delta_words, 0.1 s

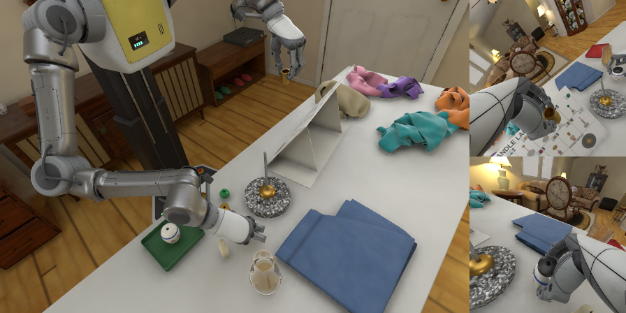R -38 637 345, 21 91 35, 86 0 -52, 48, tips 13 16 134, 26 79 136, 7 80 135, -12 46 60. L 112 348 689, 0 100 0, -66 0 75, 20, tips 16 -33 133, 26 -71 135, 7 -68 135, -11 -47 60. Camera 1492, -9 70 71, 99 12 0

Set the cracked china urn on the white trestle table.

R down 16 tipaway 0 close 15t502519497i499490498m500491498r500500500 L right 0 tipaway 0 close 15t493481493i498512497m500506497r500500500
